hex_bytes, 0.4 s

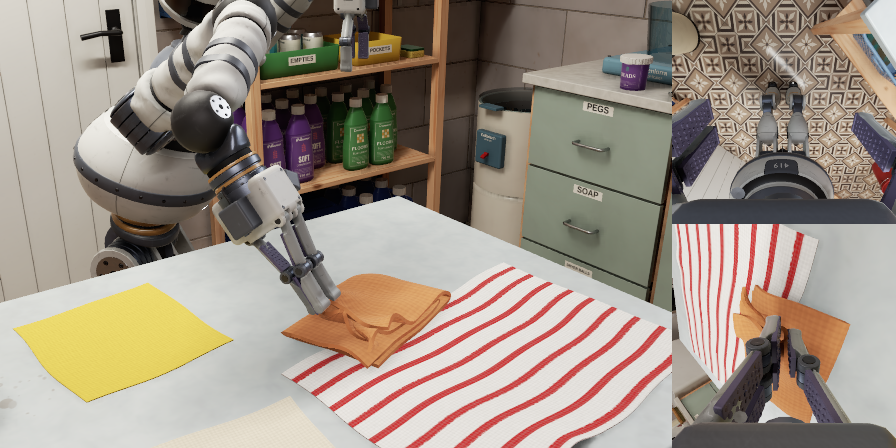R -25 397 761, 54 80 -27, -71 60 36, 6. L 26 255 1390, 0 100 0, -16 0 -99, 120. Camera 451, 0 38 93, 100 1 0

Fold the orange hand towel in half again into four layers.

8027EE7C56997F780DFFF800800800800800800000
